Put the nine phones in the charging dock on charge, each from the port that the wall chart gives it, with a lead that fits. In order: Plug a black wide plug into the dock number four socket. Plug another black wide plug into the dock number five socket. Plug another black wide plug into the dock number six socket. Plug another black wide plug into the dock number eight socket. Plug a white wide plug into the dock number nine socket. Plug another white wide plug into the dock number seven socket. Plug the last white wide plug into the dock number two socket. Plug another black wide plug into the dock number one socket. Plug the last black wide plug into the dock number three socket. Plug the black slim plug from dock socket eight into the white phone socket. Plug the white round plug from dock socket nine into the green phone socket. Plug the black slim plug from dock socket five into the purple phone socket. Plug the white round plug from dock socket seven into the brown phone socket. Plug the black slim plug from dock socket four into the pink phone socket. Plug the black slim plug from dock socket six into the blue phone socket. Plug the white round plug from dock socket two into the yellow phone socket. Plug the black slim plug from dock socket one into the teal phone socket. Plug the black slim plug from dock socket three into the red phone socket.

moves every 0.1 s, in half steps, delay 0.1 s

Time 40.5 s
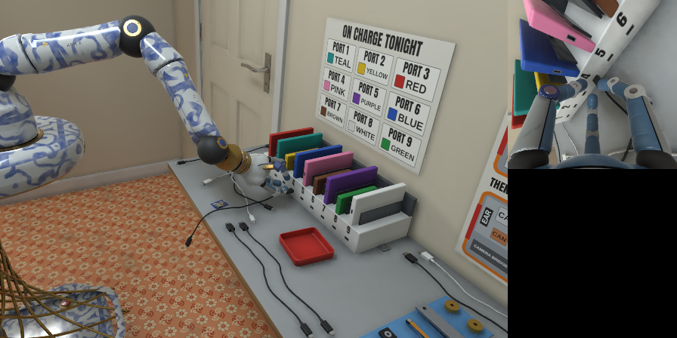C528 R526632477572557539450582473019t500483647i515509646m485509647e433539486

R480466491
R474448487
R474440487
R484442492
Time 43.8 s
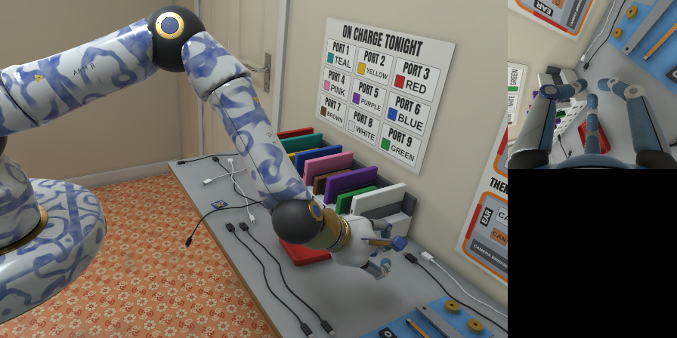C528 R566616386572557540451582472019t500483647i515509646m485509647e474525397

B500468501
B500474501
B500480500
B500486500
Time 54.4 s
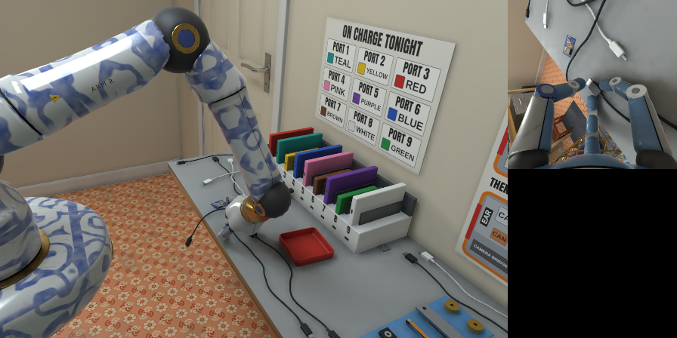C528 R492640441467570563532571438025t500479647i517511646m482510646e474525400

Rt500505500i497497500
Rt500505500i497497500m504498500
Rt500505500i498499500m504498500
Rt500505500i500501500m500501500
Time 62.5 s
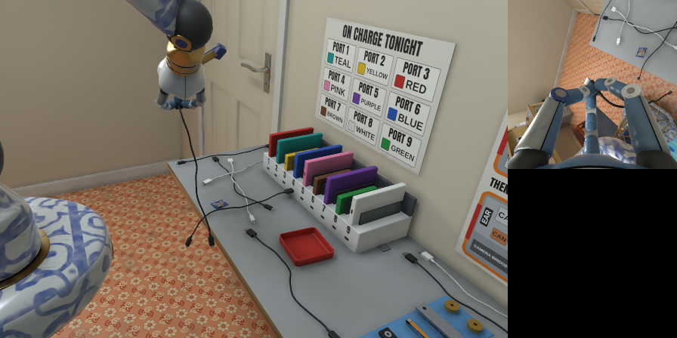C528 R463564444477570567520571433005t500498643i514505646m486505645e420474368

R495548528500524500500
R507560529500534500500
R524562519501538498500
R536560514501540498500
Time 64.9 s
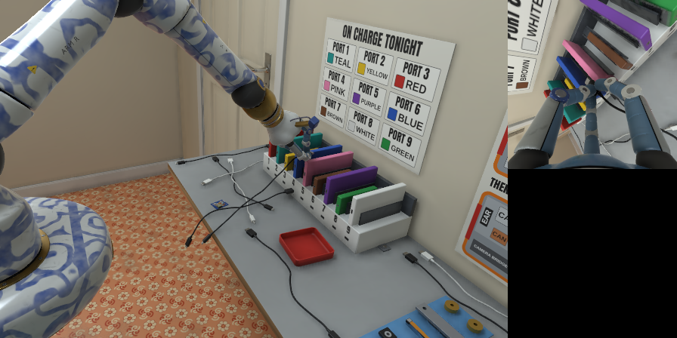C528 R539604471560572535437570465005t500498643i513505645m486505646e448507413

R528510510500508500500
R515510506
R506510502
R502508501501500498500
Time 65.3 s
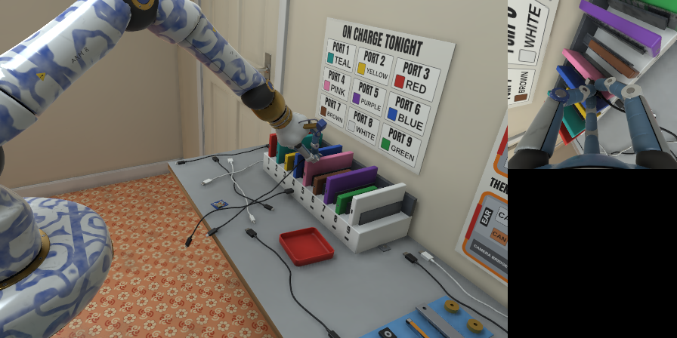C528 R544606473562572532436570468005t500498643i514505645m486505646e452513415

R500508500
R500506500
R500504500
R500504500
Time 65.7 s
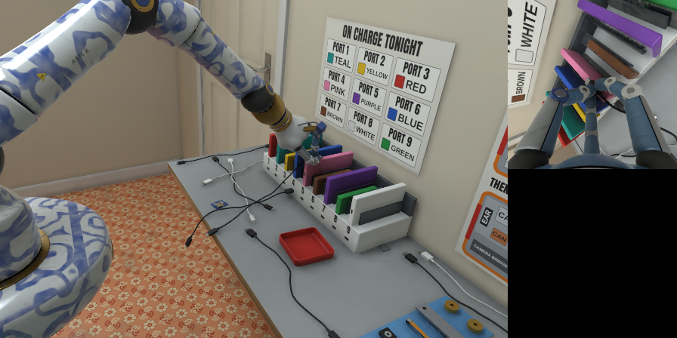C528 R544608473562571532436570468005t500498643i514505645m486505646e452514416

Rm508499497
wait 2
Ri496500499m504500499
Rt500501500i499500500m501500500
Rt500499500i501501500m499501500
Rt500498500i501501500m499501500
Rt500497500i502502500m498502500
Rt500496500i502502500m498502500
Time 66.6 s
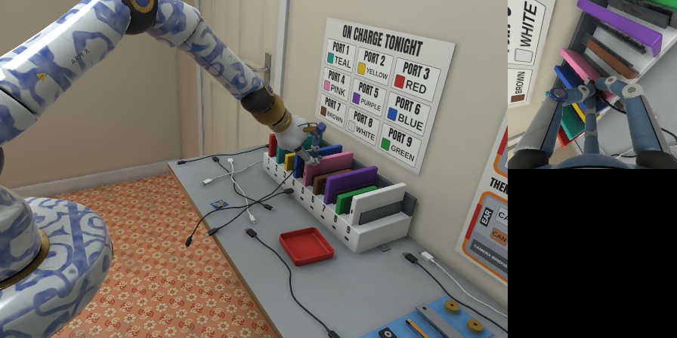C528 R544608473562571532436570468008t500497643i516505646m485505646e452514416

Rt500487502i504504500m496504500
Rt500484503m497504501
Rt500489503i501503501m499503501
Ri498501501m502501501
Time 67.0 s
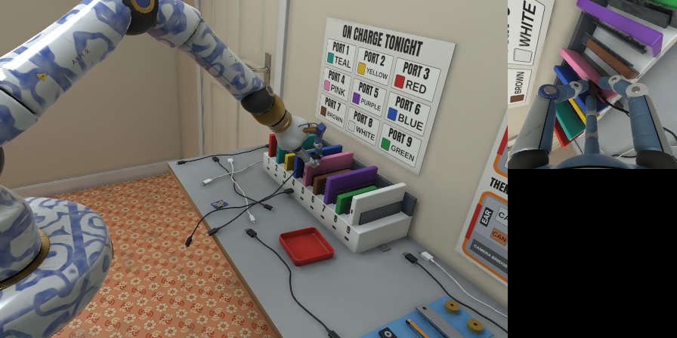C528 R544608473562571532436570468024t500482646i519509646m481509646e452515416

Rt500500501m502500500
R498498499
Rt500505500i496498500m505498500
Rt500506500i495498500
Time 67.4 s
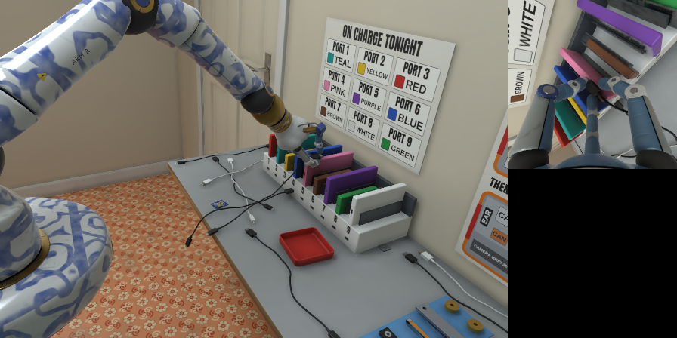C528 R544608473562571532436570468022t500481647i517509647m483509647e452514416

Rt500506500i495498500m505498500
Rt500506500i499500500m501500500
Rt500506500
Rt500506500
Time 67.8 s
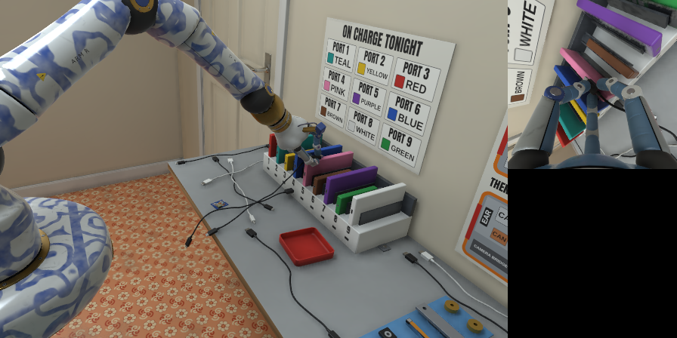C528 R544608473562571532436570468014t500489647i515508648m485508648e451514416

Rt500506500i499500499m501500499
Rt500503498i493497497m507496497
Rt500505495i488494494m512494494
Rt500508494i485491492m515492492
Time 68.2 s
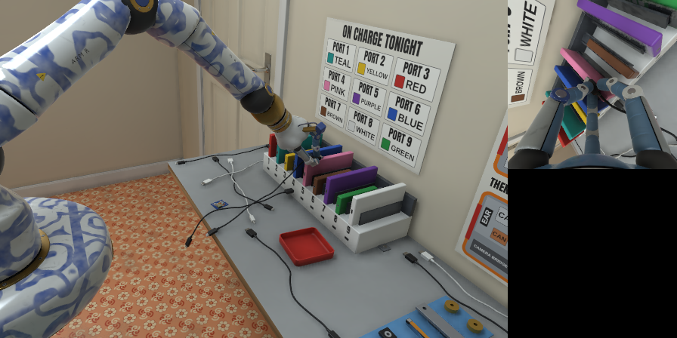C528 R544608473562571532436570468010t500493647i514508647m486508647e451514416

Ri486493493
Rt500506497
Ri486495493m514495493
hold
hold
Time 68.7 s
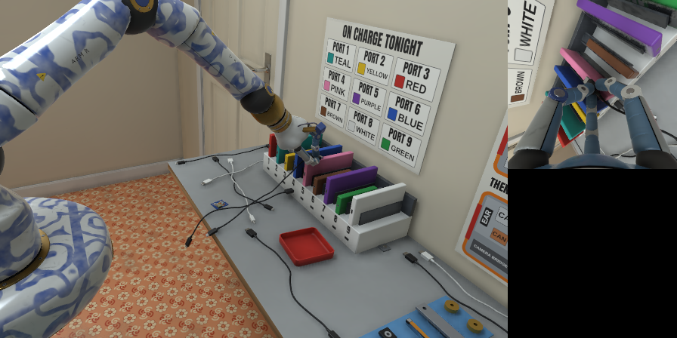C528 R544608473562571532436570468007t500495645i514506646m487506646e451514416

R501496498
R500492500
R500486500
R496484499t500505498i485496493m515495493
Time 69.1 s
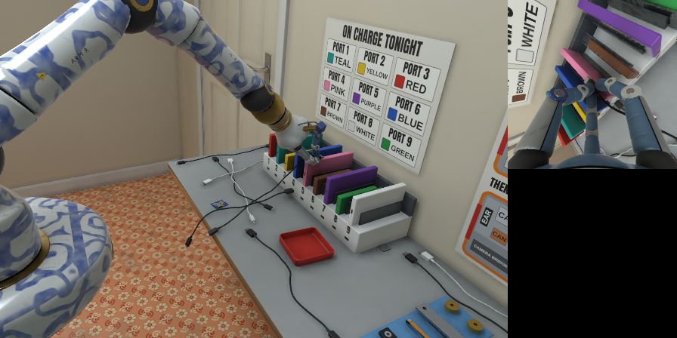C528 R544607473562571532436570468007t500495645i514506646m487506646e451514416

R480488491
R461496482
R441506472m516496492
R434520468501500498500
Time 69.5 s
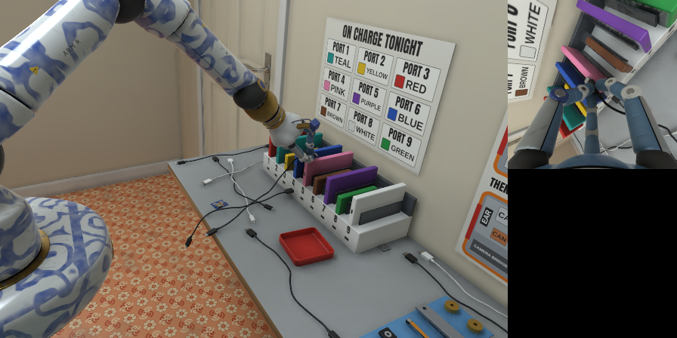C528 R539605470562571533436570468007t500495645i513507647m487506647e447510416

R449554474503502495500t500504497
R469588485505502489500m515496492e440582579
R489600495506500487500t500504498e454610579
R499596498506500487500t500503498e462618566
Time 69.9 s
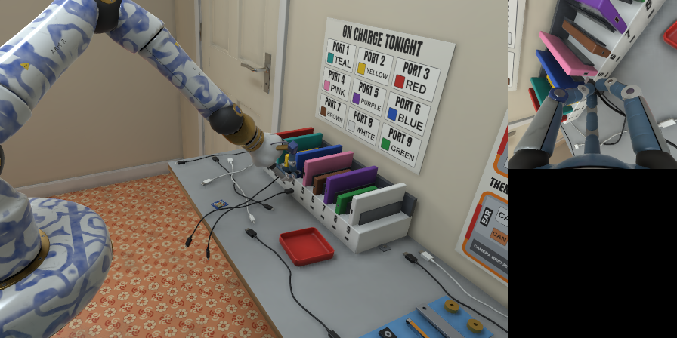C528 R529619465566567534440574471007t500495644i514507647m487507646e433516428

R502582501505500489500e475608547
R505570503503500490500i484496492e486588529
R511554505t500503499e500568516
R513542506e508552508
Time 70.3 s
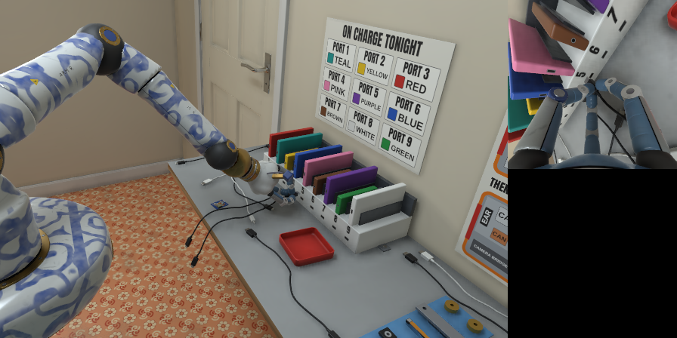C528 R531635466570561536445579473007t500495644i513507647m487507646e428538438

R509524504m516496492e510528503
hold
Rt500502499
hold
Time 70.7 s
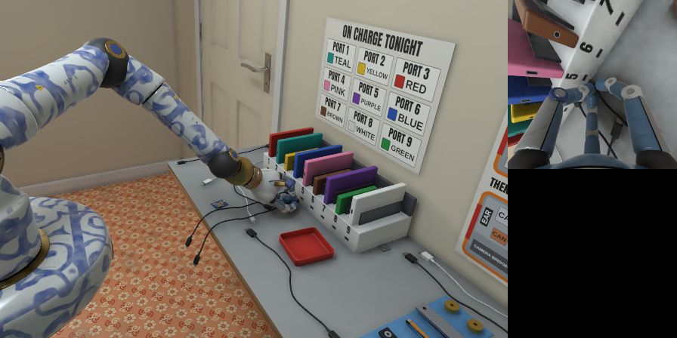C528 R532639466571561536445579473007t500495645i513507647m487507646e429544439

hold
hold
hold
hold
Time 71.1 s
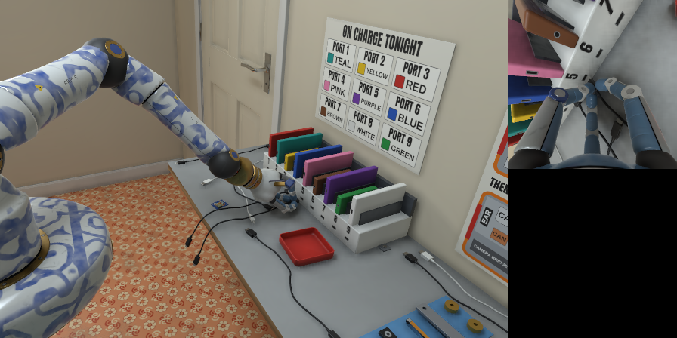C528 R532639466571561536445579473007t500495645i513507647m487507646e429544439

Ri483496492
hold
Ri481495490m519495490
Rt500503498i480494489m520495489
R502498499499500502500i480495489m519495490
R502496499499500504500
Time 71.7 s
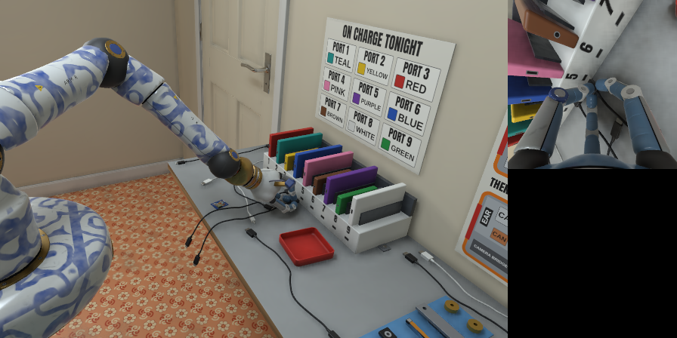C528 R532639466570561536445579473007t500495645i513506646m487507646e429544439

R502496499499500504500t500503499
R502498501499498504500
R501498502499498504500
R502498501499498504500
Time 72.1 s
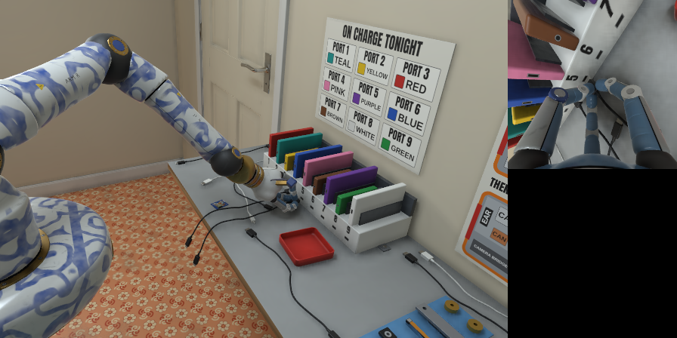C528 R533639466569563536443578472007t500495645i513506646m487507646e432542438

R500498500497498503500
R500498500497500503500
R502496501499500504500t500502499
R502496499499498504500
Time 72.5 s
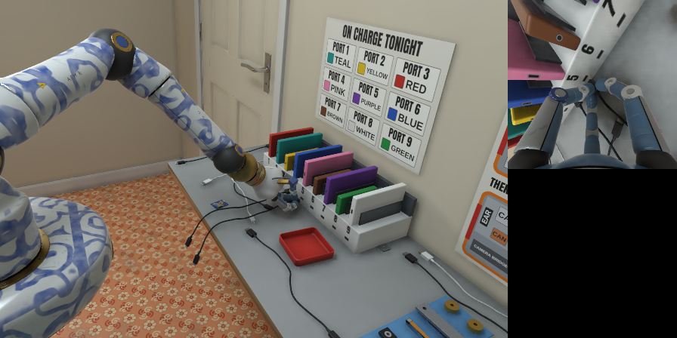C528 R533638466567565535442576470007t500495645i513506646m487507646e434539436

R502498499499498504500m520496490
R500498500499498504500
R500498500497500503500
R502498499i480496489
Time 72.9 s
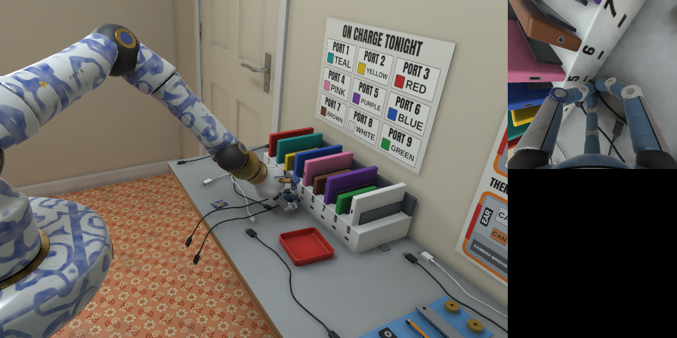C528 R533638467565567536440574469007t500495645i513506646m487507646e437537435

R504500501499500502500
hold
R502500501t500501499m520496489
R501502502
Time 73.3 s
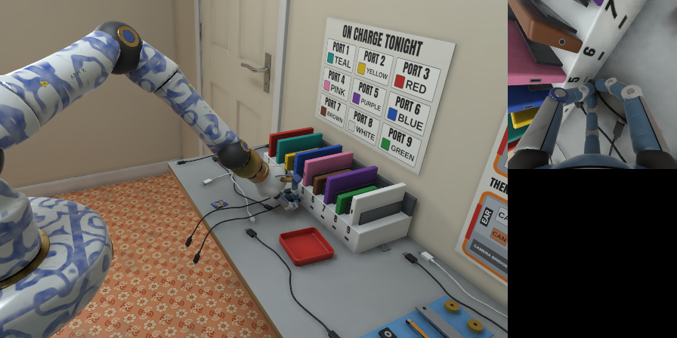C528 R533638467564569535439573468007t500495645i513507646m487507646e438536434

hold
hold
R502502501
hold
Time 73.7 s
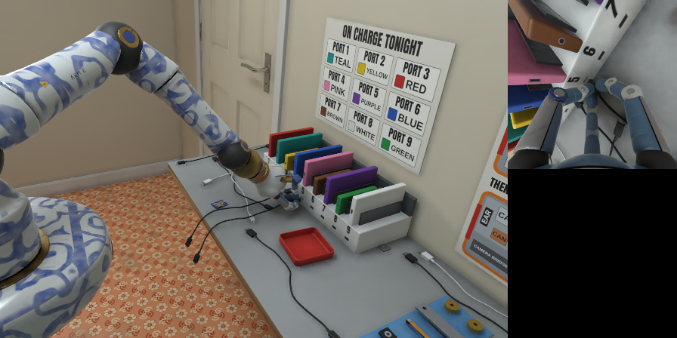C528 R533638467564569535439573468007t500495645i513507646m487507646e438536434

R501502502
hold
R504502501
R504500501
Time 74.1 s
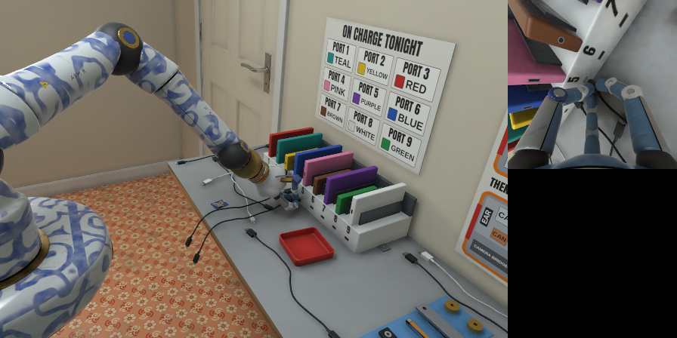C528 R533638467564569535439573469007t500495644i513507646m487507646e438536434

R504500501
R506498502
R508500502
R506500502
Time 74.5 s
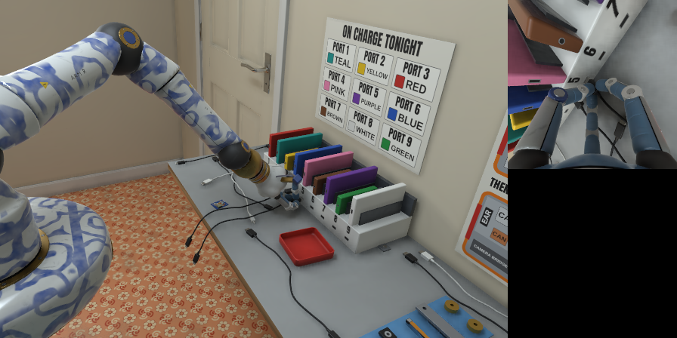C528 R534638467564569535439573468007t500495644i513507646m487507646e439536434

Rt500501500
hold
hold
Rt500503499i476492485m525492485
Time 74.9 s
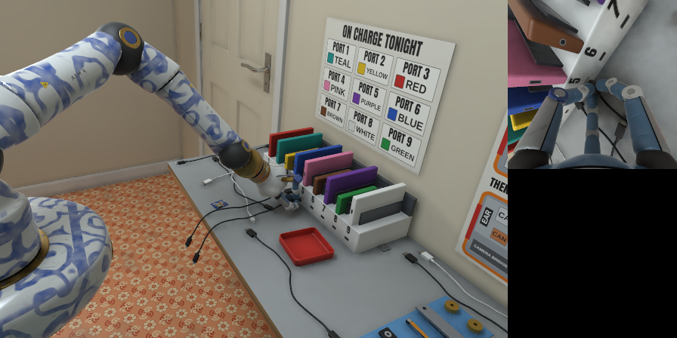C528 R534638467564569535439573468007t500496644i513507646m487508646e439536434

R506500502t500509496i469489479m531488479
R508500502t500509495i469488478m532488478
R509500504i469488478m532488477
R509502504i470489479m530489479
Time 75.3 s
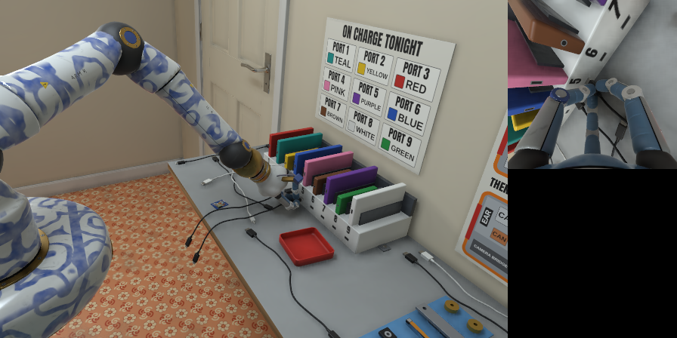C528 R534638467564569535439573468005t500497644i513507646m487508646e439536434

R511502505t500507496
R511502505
R513502506t500506497
R513502506m531488479
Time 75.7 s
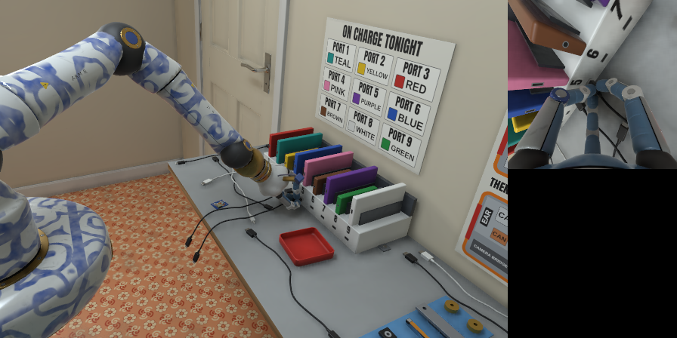C528 R535638468564569535439573468005t500498643i513508646m487508646e440536433

R515502506i469489479
R515504506
R514502504t500505497
R515502506
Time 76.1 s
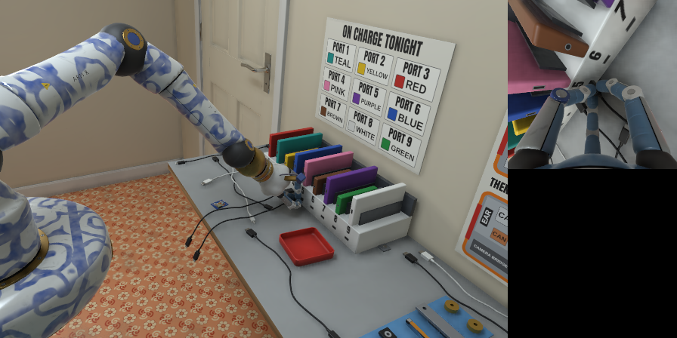C528 R536638468564569535439573468005t500498644i512508646m487508646e441537433

R515502506
R515502506t500513491i474483482m526484482
hold
Ri474484482
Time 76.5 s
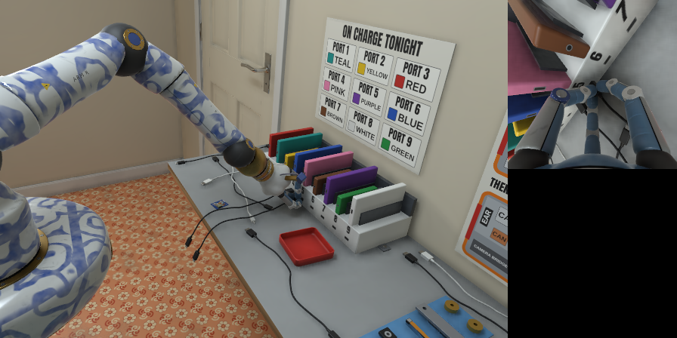C528 R536638469564569535439573468004t500501642i513507646m487507646e442537433

Rt500509494m527486481
hold
Rt500512492i469484477m531484477
R508504500t500517487i464481469m537481469
R506504500t500513490i470485478m530485478
R504504499t500505497i489494494m511495494
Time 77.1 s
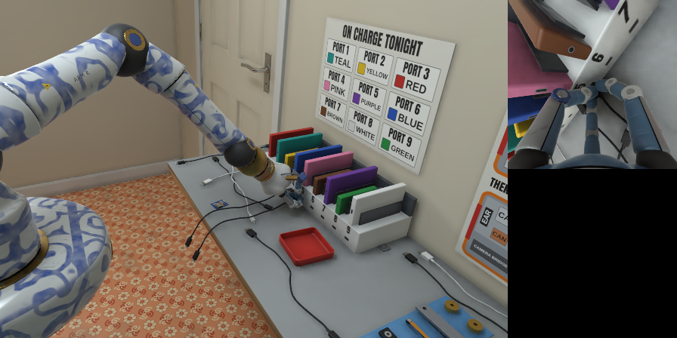C528 R537638469564569535439573469004t500501641i512507646m487506646e442537433

Rt500499500i500501500m500501500
Rt500499500i501501500m499501500
Rt500498500i501501500m499501500
Rt500497501i502501500m499501500
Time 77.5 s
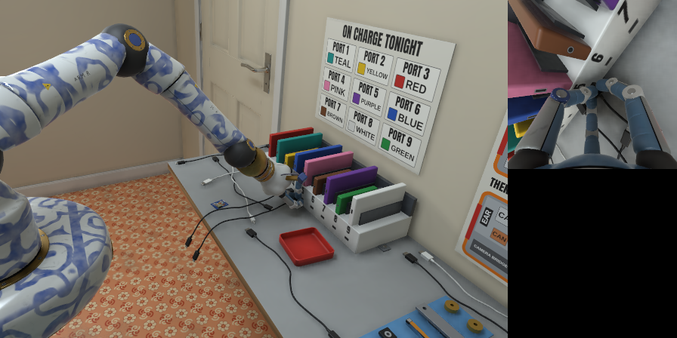C528 R537638469564569535439573469007t500501641i514508646m485507646e442537433

Rt500496501
hold
Ri499499500m501501499
R498498499i497498500
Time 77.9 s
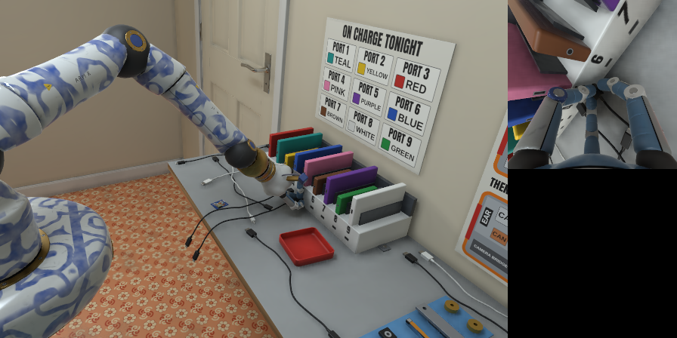C528 R537638469564569535439573469010t500497642i516509646m483508647e442537433

R495494497
R491488496t500501500
R487484493t500499500i500500499m500501500
R484480492m500500499
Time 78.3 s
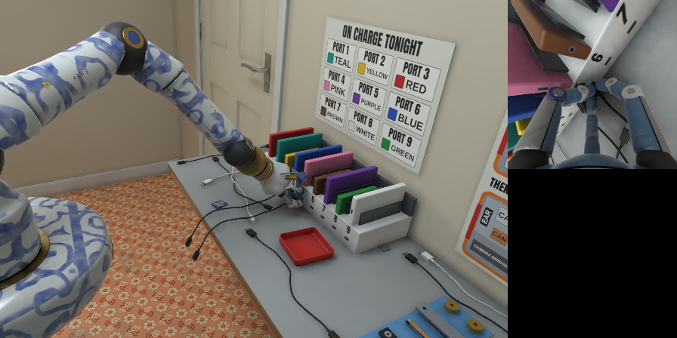C528 R536637468564569535439573468009t500497642i514507646m483509646e441536433

R482478491i501501500m499500500
R484482492t500493502m500500501
R487486493t500490503i501501501m501500501
R492492498t500490504m502499501
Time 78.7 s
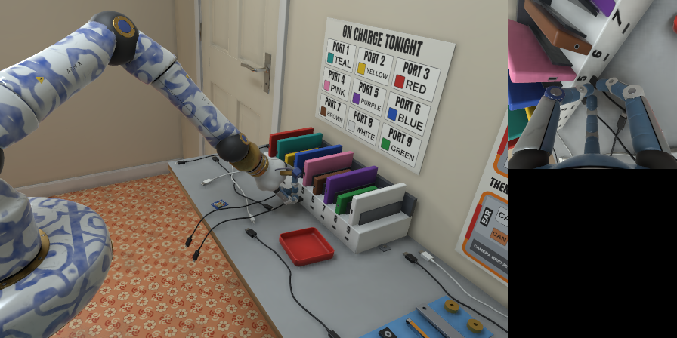C528 R532633466564568535439573469013t500492643i514508646m483509646e437531433

Rt500493503
Ri501501500m501500500
hold
Rt500499500
hold
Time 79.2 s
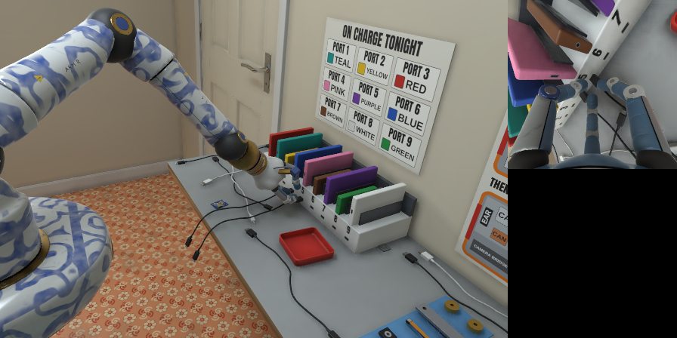C528 R532632466564569535439573468019t500483647i515509646m485509647e436530433

hold
R489482493
R478466488t500497500i502502500m498501500
R473454485496500507500i503502500m497502500
R473454487492500516500t500497500
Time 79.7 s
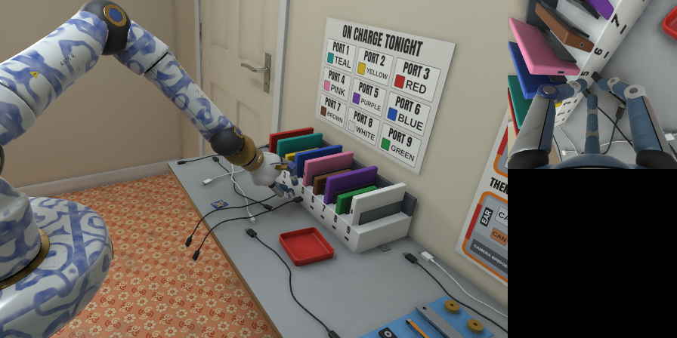C528 R529628464563569535439572468022t500481646i516510646m484509647e434527432

R482466489487500526500m499501500
R491478494483500533500
R501478498481500534500
R502472499481498532500e614484383
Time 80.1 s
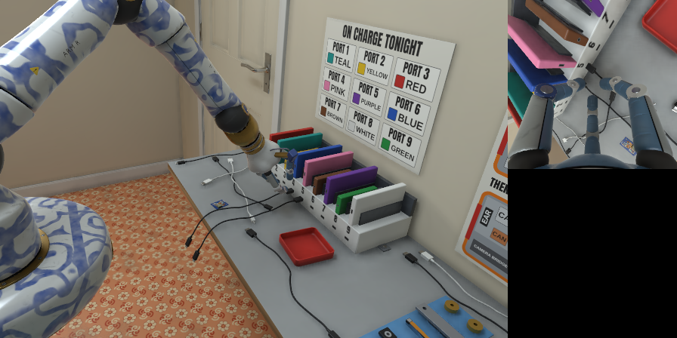C528 R524622463549583527427556462026t500479646i518511646m482511647e446511418

R501472498483498535500e588508411
R498478499484500537500
R498482499483500539500
R498484499482498537500
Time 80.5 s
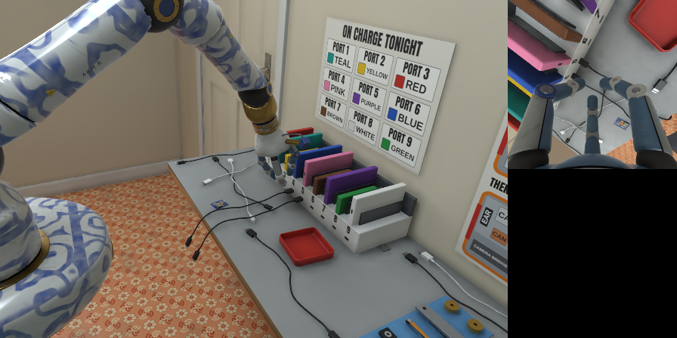C528 R523617462528595515416532455026t500479646i518511646m482511647e464511400

R496484499485498533500
R496486499486500529500
R498490499488500524500
R498494499491500518500
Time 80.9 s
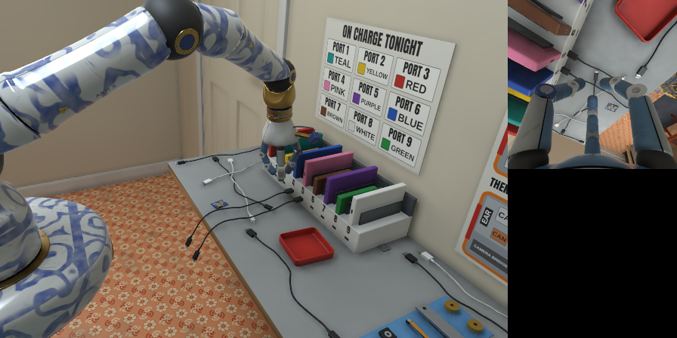C528 R522614462506600504412507452026t500479646i518511646m482511647e471520399

R498496499495500511500
R500498500
hold
R500500500
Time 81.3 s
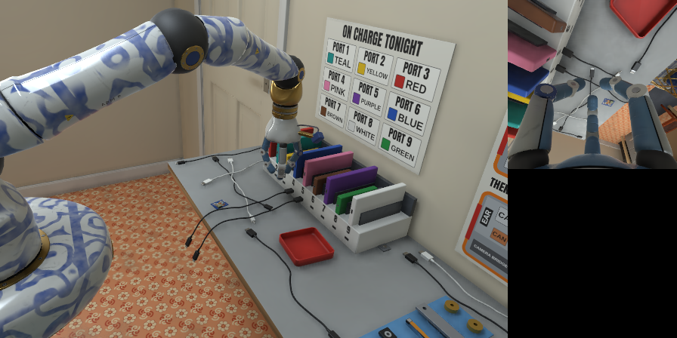C528 R522614462499600501412500452026t500479646i518511646m482511647e473526402

hold
R501500498500502500500
R501502496500510500500
R500504492501518502500
R499506487503526505500
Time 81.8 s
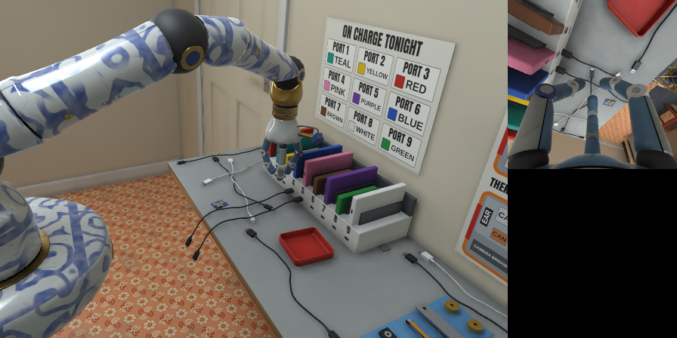C528 R522614461499600501410500456026t500479646i518511646m482511647e473526401

R500508484502536507500
R501512482502546509500e513506481
R500514477501554511500e519508476
R499516473501564513500e517504475
